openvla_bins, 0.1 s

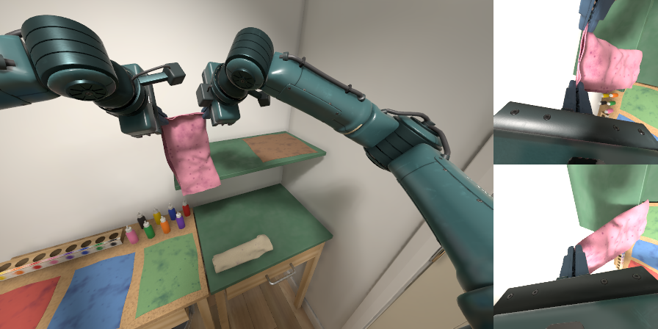R -102 -131 419, -51 10 86, 20 98 1, 2. L -200 -107 387, -7 2 100, 19 98 0, 3. Base. Head -12 30. Camera 1461, 0 -87 -50

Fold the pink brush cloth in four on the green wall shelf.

126 128 134 128 128 128 0 126 128 134 125 128 128 0 128 128 128 128 128
